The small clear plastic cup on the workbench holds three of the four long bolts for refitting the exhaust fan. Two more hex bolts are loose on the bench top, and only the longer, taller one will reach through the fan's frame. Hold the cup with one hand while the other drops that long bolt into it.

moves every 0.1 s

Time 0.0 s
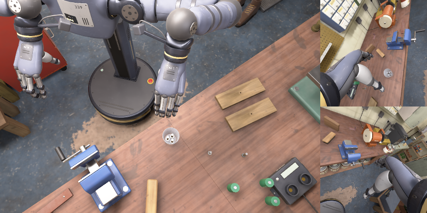C570 R414663333500600500475500403096t515488623i521606624m504606625r487607622l472604602e342624379 L501664320500600500525500597096t515512623i521394624m504394625r487393622l472396602e553661392

hold
R500502500 L500502500
R500508500e500509500 L500508500e500509500
R500517500e500518500 L500517500e500516501
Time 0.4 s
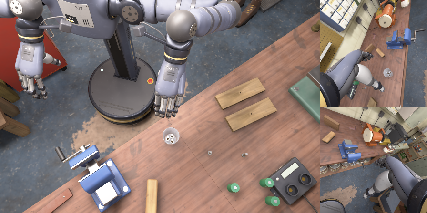C570 R414666334500600500475500403096t515488623i521606624m504606625r487607622l472604602e342625379 L501667320500600500525500597096t515512623i521394624m504394625r487393622l472396602e553663391

R500524500e500523500 L500523500e500523500
R500527500e499523499 L500527500e500529498
R500524500e499522499 L500525500e500526498
R499521500e500521500 L499521500e500521499
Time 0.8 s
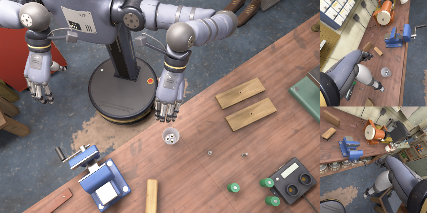C570 R414676333500600500475500403096t515488623i521606624m504606625r487607622l472604602e342635378 L501678320500600500525500597096t515512623i521394624m504394625r487393622l472396602e553674391

R499520500e500521500 L499520501e500520500
R499520501e500521500 L500520501e500520501
R500518500e500520501 L500518500e500518501
R500514500e501518502 L500514500e499512502
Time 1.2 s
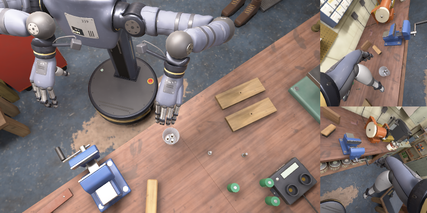C570 R414685333500600500475500403096t515488623i521606624m504606625r487607622l472604602e342644378 L501686320500600500525500597096t515512623i521394624m504394625r487393622l472396602e553683391

hold
hold
hold
hold
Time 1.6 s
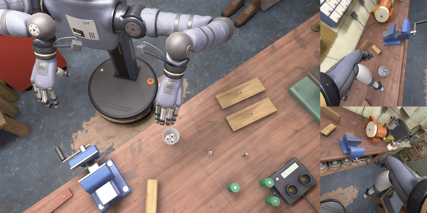C570 R414685334500600500475500403096t515488623i521606624m504606625r487607622l472604602e342646379 L501687321500600500525500597096t515512623i521394624m504394625r487393622l472396602e553684392

hold
L503505497501501502500
L506509493502502505500
L510515488503503509500
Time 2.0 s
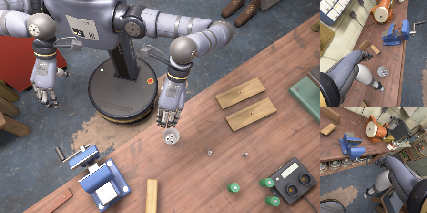C570 R414685334500600500475500403096t515488623i521606624m504606625r487607622l472604602e342647379 L502689319495600502527499596096t515512623i521394624m504394625r487393622l472396602e553687391

L514521485505504512500
L516526482506505514500
L517528481506505515500
L517530481506505516500
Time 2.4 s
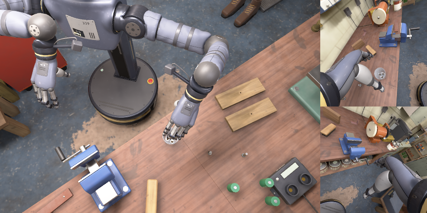C570 R414685333500600500475500403096t515488623i521606624m504606625r487607622l472604602e342647379 L508700311474596511534498594096t515512623i521394624m504394625r487393622l472396602e552702386

L516530482506506516500
L515531482506506515500
L514531483507505515500
L511533485507505516500
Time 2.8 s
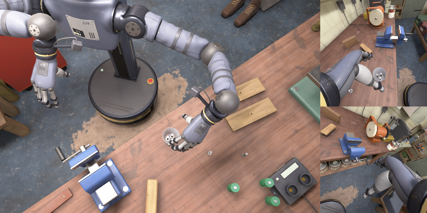C570 R414685333500600500475500403096t515488623i521606624m504606625r487607622l472604602e342647379 L514713304454585524542497591096t515512623i521394624m504394625r487393622l472396602e550711383

L509534487506505515500
L505531491505504513500
L501524495504504510500
L498516499503503507500
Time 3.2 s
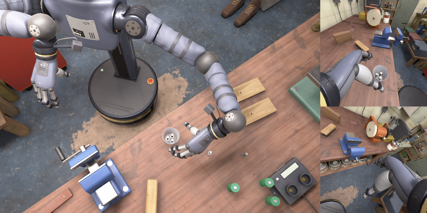C570 R414685333500600500475500403096t515488623i521606624m504606625r487607622l472604602e342647379 L515725301441574533548500587096t515512623i521394624m504394625r487393622l472396602e546719378

L498510501501501504500
hold
L499501500500500500500
hold
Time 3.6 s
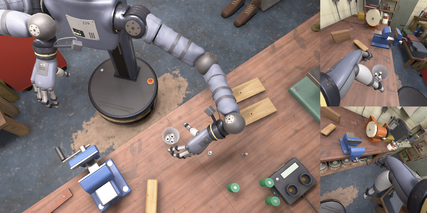C570 R414685333500600500475500403096t515488623i521606624m504606625r487607622l472604602e342647379 L515727301439572534549500587096t515512623i521394624m504394625r487393622l472396602e545721378

hold
L498506502t500496501i500504501m500504500r500504500l500503502
L496512504m500505500r500505500
L493517505i500506501m500505500r500505500l500503502e502507509
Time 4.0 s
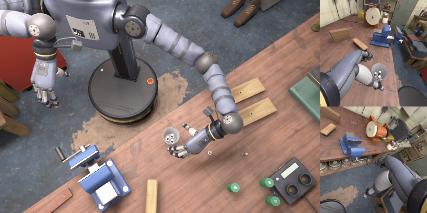C570 R414685333500600500475500403096t515488623i521606624m504606625r487607622l472604602e342647379 L513730302439572534549500587095t515508624i521398625m504398625r488397622l472398604e545722379

L492520505t500494500i500506500m500505500r500505500l500504502e501509509
L491521505t500494500i500505500m500505500r500505500e500510508
L492520505t500494500i500504500m500505500r500505500l500503501
L493516504501500500500t500495500i500505500m500505500r500505500
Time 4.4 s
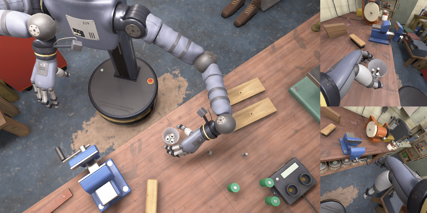C570 R414685333500600500475500403096t515488623i521606624m504606625r487607622l472604602e342646379 L510739304440572534549500587082t515502624i521405625m504404625r488403622l472403606e545726383

L494512503t500494500i500505500m500505500r500505500
L496509502t500494500i500504500m500505500r500505500l501506503
L498506501t500494500i500505500m500505500r500505500l501514504
L499502501t500494500i500505500m500505500r500505500
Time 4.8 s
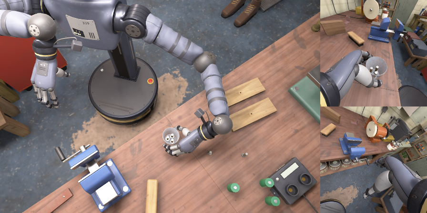C570 R414685333500600500475500403096t515488623i521606624m504606625r487607622l472604602e342646379 L508742305439572534549499587069t515495624i521412625m504410625r488410622l473413609e545729384

Lt500495500i500505500m500505500r500505500
Lt500495500i500505500m500505500r500505500l500504500
Lt500495500i500505500m500505500r500505500l500503500
Lt500495500i500505500m500505500r500505500l500503500
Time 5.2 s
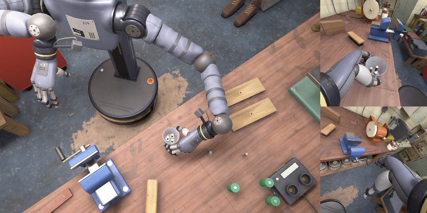C570 R414685333500600500475500403096t515488623i521606624m504606625r487607622l472604602e342646379 L508742305440572534549499587058t515489624i521417625m504416625r488416622l473419610e545729385

Lt500501500i500499500m500505500r500505500l500503500
Li500499500m500505500r500505500l500503500
Lt500496500i500502500m499500500r500504500l500500499
Lt500490500i500505500
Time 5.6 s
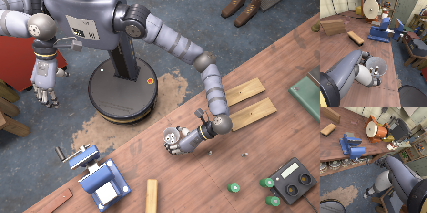C570 R414685333500600500475500403096t515488623i521606624m504606625r487607622l472604602e342646379 L508742305440572534549499587057t515490624i521417626m504418625r488422622l473422609e545729385

Lt500488500i500505500m500500499
L499499500m501503499r500501500
L496497500t500492499i500506499l500501500
L493495502
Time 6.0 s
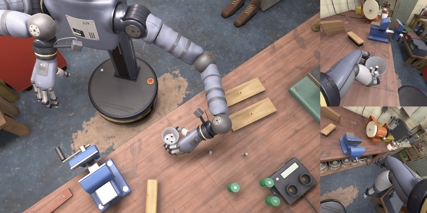C570 R414685333500600500475500403096t515488623i521606624m504606625r487607622l472604602e342646379 L507741305439572534549499587055t515488625i521417625m504417625r488423622l473421609e545729385

L486495504t501492499
L479496506
L479500505
L484503504
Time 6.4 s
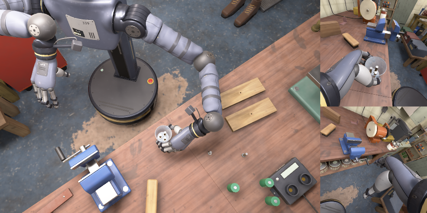C570 R414685333500600500475500403096t515488623i521606624m504606625r487607622l472604602e342646379 L500741307440572534549499587055t515488624i521417625m504418625r488423622l473422609e545730386

L490504502
L495503501
L498502501
hold
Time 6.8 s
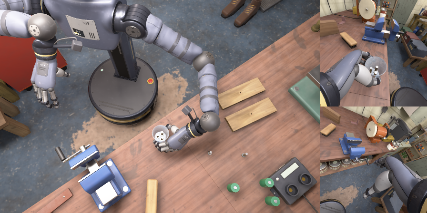C570 R414685333500600500475500403096t515488623i521606624m504606625r487607622l472604602e342646379 L498742308440572534549499587055t515488624i521417625m504418625r488423622l473422609e544732387

hold
hold
R505502498500499498500 L500500500t501496500i500503500m500502500
R511505496500499495500 Lt499500500i500501500m500501500
R519508493499498491500 Lt500502500i500498500m500498500r500498500l500498500
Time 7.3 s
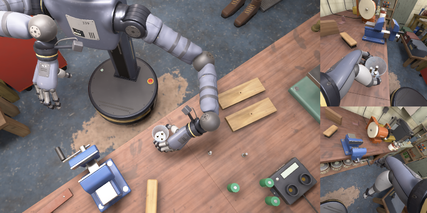C570 R416686333503600500476501403096t515488623i521606624m504606625r487607622l472604602e342648378 L498742308440572534549499587056t515489624i521417625m504418625r488423622l473422609e544732387

R525511490499496487500 L501499500t500502500i500497500m500497500r500497500l500497500
R530514488499496485500 L505496498t500503500i500496500m500495500r500495500l500495500
R532515486499496484500 L510493495t500508500i500493500m500492500r500488500l500490500
R533515486499496483500 L519488491i500494500m500494500r500488500l500488499
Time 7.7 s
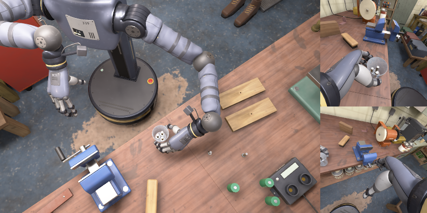C570 R429692328524597499482504402096t515488623i521606624m504606625r487607622l472604602e344655372 L500740307440572534549499587066t515493624i521412625m504412625r488417622l472415609e544731386

R533516486498495483500 L528484488l500492499
R533517487498495483500 L537481487497497496500i500499500l500497499
R533517487499496483500 L545480487495493492500
R533516487499496483500 L549481488494491489500e510473500
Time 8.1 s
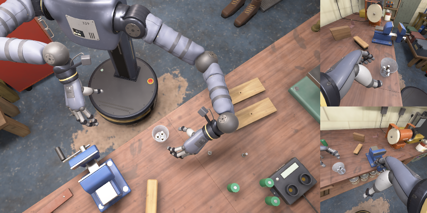C570 R444698322547588500490506401096t515488623i521606624m504606625r487607622l472604602e346665366 L515733301442576529544500590074t515498624i521408625m504409625r488408622l473408608e546723382

R533517488498495484500 L550484489494491489500e509474502
R532518487498496484500 L551488490494491488500
R533519487499496483500 L551490490494490488500
R533519487499496483500e511529491 L552492491494490488500
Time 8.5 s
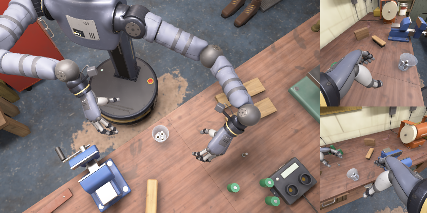C570 R459705316566575503498505400096t515488623i521606624m504606625r487607622l472604602e350678361 L538728296453587514532502595074t515498624i521408625m504409625r488408622l473409609e549713383

R533519487498496483500e514523493 L552494492493490488500
R532520488498496483500e514527494 L552497493493491488500
R532522489499495483500e517535494 L552500494494491489500
R532523488499496483500 L552503493494490489500
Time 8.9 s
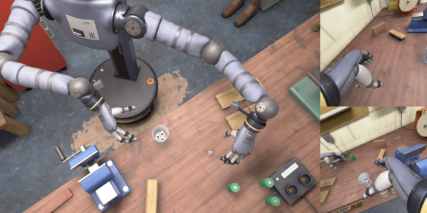C570 R474713311582556507506503400096t515488623i521606624m504606625r487607622l472604602e357691358 L561727292467594500519507598074t515498624i521408625m504409625r488408622l473409609e550707383

R531524488499497485500 L550506493494490488500
R528523491499498490500 L543510494495492489500
R523520494 L533511495496494492500
R515515497 L521509496497496494500
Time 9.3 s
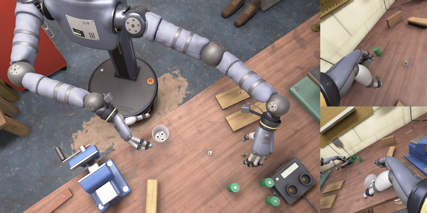C570 R487722307589544509510500401096t515488623i521606624m504606625r487607622l472604602e367704358 L580731289481598490508512599074t515498624i521408625m504409625r488408622l473409609e549706380

R508510499 L512507497498497496500
R502505500 L505503498
hold
hold
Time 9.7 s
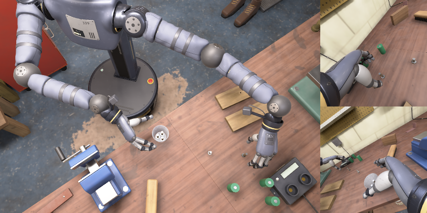C570 R489725307590544509510500400096t515488623i521606624m504606625r487607622l472604602e369706358 L583732288485598487506514599074t515498624i521408625m504409625r488408622l473409609e549707379

R500500500
R501501500t500504501i500496501m500496500r500496500l500497502 Lt500495500i500505500m500504500r500504500l500504501
R503505500m500495500r500495500 L499502501i500506500m500505500r500505500l500505501
R505511500i500494501m500495500r500495500l500497502 L499504501t500495500i500506500m500505500r500505500l500504500
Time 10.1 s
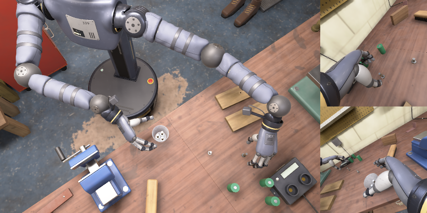C570 R489726307590544509510500400096t515491624i521602625m504603625r488603622l472602604e370707358 L583733288485598487506514599067t515495624i521412625m504412625r488411622l473415610e549707380

R508517501t500507500i500494500m500495500r500495500l500496502 L499506500t500495500i500506500m500505500r500505500l499499499
R510520502i500495500m500495500r500495500 L499508500t500495500i500506500m500505500r500505500l499497498
R509521501t500506500i500496500m500495500r500495500l500497501 L499509500t500495500i500506500m500505500r500505500l499496498
R509519501t500506500i500495500m500495500r500495500 L499508500t500495500i500505500m500505500r500505500l499492498
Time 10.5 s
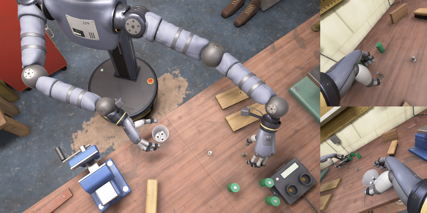C570 R493734307590544509510500400083t515498624i521596625m504597625r488597622l472598606e374713360 L583736288485598488506514599055t515489624i521420625m504418625r488417622l474418611e549708381

R507515501t500506500i500495500m500495500r500495500 L499508500t500496500i500505500m500505500r500505500
R506512501t500506500i500496500m500495500r500495500l501494503 L499508501t500496500i500505500m500505500r500505500
R504508501t500506500i500495500m500495500r500495500l501486504 L499509501t500496500i500504500m500505500r500505500
R502505500t500506500i500495500m500495500r500495500 L499509501t500496500i500504500m500505500r500505500
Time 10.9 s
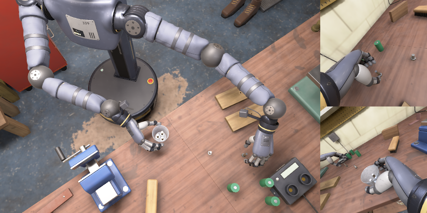C570 R496740308590544509510500400070t515505624i521590625m504591625r488591622l473591608e378716361 L583740289485598487506514599044t515484624i521426625m504424625r488423622l472410609e549710382

R501502500t500505500i500495500m500495500r500495500 L499508500t500496500i500504500m500505500r500505500
Rt500505500i500495500m500495500r500495500l500496500 L499506500t500496500i500504500m500505500r500505500
Rt500499500i500495500m500495500r500495500l500497500 L500506500t500496500i500504500m500504500r500505500
Ri500495500m500495500r500495500l500497500 L500505500500499499500t500496500i500504500m500504500r500505500
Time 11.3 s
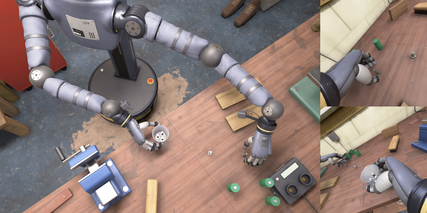C570 R496740308590544509510500400060t515509624i521584625m504585625r488584622l473581610e378717361 L583743289485598487506514599034t515479624i521430625m504430625r488430622l472410609e549711382

Ri500501500m500495500r500495500l500497500 L499503500t500496500i500504500m500504500r500505500
Ri500502500m500495500r500495500l500497500 L499501500499500500500t500496500i500504500m500504500r500505500
Rt500504500i500499500m499500500r500496500l500500499 Lt500496500i500504500m500504500r500505500
Rt500509500i500495500 Lt500496500i500504500m500504500r500505500
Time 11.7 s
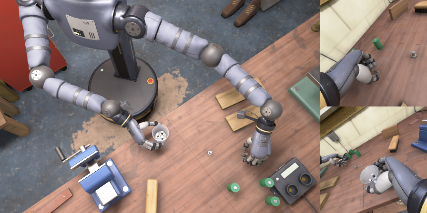C570 R496740308590544509510500400061t515507624i521584625m504581626r488578622l473578609e378717361 L583744288485598486505514599025t515475624i521435625m504435625r488436622l472410609e550712383

Rt500512500i500494500m500499500l500501500 L500500501t500496500i500504500m500504500r500505500
Rt500510500 Lt500496500i500504500m500505500r500505500
Ri500494500m501496500r500499500l500499500 Lt499496500i500504500m500505500r500505500
Rm501496499 Lt499496500i500504500m500505500r500505500
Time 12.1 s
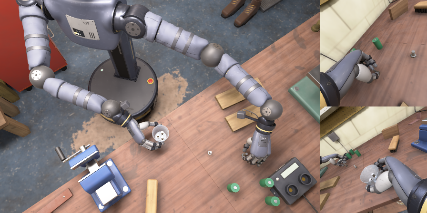C570 R496740308590544509510500400058t515509624i521582626m504582626r488578622l473579609e378717361 L583744289485598486505514599015t515470624i521440625m504441625r488442622l472410609e550712383

Lt500496500i500505500m500505500r500505500
Lt500496500i500505500m500505500r500505500
Lt500496500i500505500m500505500r500504500
Lt500496500i500505500m500504500
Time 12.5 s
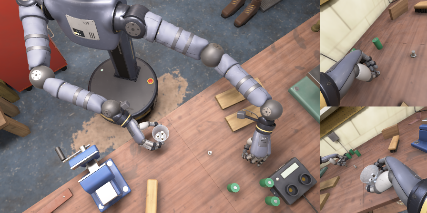C570 R496740308590544509510500400058t515509624i521582626m504582625r488578622l473578609e378717361 L583744289485598487505514599004t515466625i521446625m504446625r488448622l472410609e550712383

Lt500499500i500502500m499500500r500503500
Lt500495498i499501499m500501499r500503500
Lt500492497i499502498m500502498
hold
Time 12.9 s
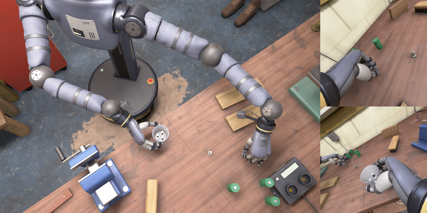C570 R496740308590544509510500400058t515509624i521582626m504582625r488578622l473578609e378717361 L583744289485598487505514599000t516463624i521449625m504447625r488451622l472410609e550712383

L499499500i500503499m500504498r500501500
L499494500t499498500i500502500m500504499
L497487501
L491478502t499497499i500501500e506488509
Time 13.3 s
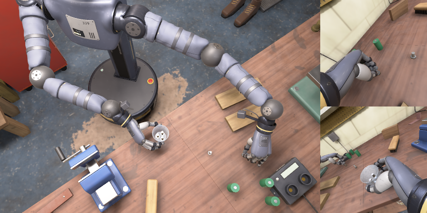C570 R497740307590544509510500400058t515509624i521582626m504582625r488578622l473578609e378717361 L582742289485598486505514599000t516463624i521450625m504447625r488452622l472410609e550711383

L483473503t499495499r500501500e506492513
L473471505e503508510
L467472507e500518508
L463475509t499495498i500503499m501504498
